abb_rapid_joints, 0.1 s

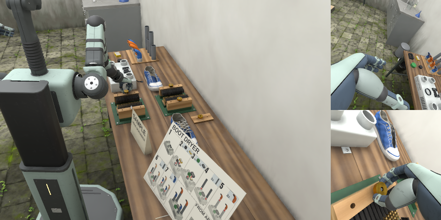R joints 135 -3 6 124 31 12 53, 458 -273 92, -1 0 -100, 69 -73 -1, 22, tips 13 22 104, 20 57 105, 6 56 105, -9 36 47. L joints 153 77 73 105 72 -18 18, 478 314 449, 36 -84 -41, -77 -51 38, 81, tips 13 10 103, 18 -89 104, 3 -89 105, -11 -90 102. Torso joints 694. Base. Camera -941 -535 967, 81 1 -59, 2 -100 1
T_ROB_R: MoveAbsJ [135.0,-3.3,5.7,124.5,30.8,12.1,53.0], vmax, fine, tool0;
T_ROB_R: g_MoveTo 21.9;
T_ROB_R: Set_thumb [13.4,22.0,103.7];
T_ROB_R: Set_index [20.0,56.7,104.9];
T_ROB_R: Set_middle [5.8,56.3,104.8];
T_ROB_R: Set_ring [-8.5,36.0,46.7];
T_ROB_L: MoveAbsJ [152.7,77.1,73.4,105.5,72.0,-18.4,18.2], vmax, fine, tool0;
T_ROB_L: g_MoveTo 80.6;
T_ROB_L: Set_thumb [12.6,10.3,103.3];
T_ROB_L: Set_index [17.8,-89.0,104.3];
T_ROB_L: Set_middle [3.4,-89.5,105.3];
T_ROB_L: Set_ring [-10.6,-90.1,102.1];
Set_torso [694.0];
Set_base [0.0,0.0,0.0];

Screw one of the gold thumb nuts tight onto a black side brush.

T_ROB_R: MoveAbsJ [131.3,-6.9,9.4,115.1,40.1,-9.1,75.1], vmax, fine, tool0;
T_ROB_R: g_MoveTo 6.8;
T_ROB_R: Set_thumb [15.7,37.4,99.0];
T_ROB_R: Set_index [19.5,49.0,102.9];
T_ROB_R: Set_middle [5.4,48.2,102.1];
T_ROB_R: Set_ring [-8.5,35.6,46.6];
T_ROB_L: MoveAbsJ [152.7,77.0,73.3,105.5,71.9,-18.4,18.3], vmax, fine, tool0;
Set_base [0.1,0.0,0.0];
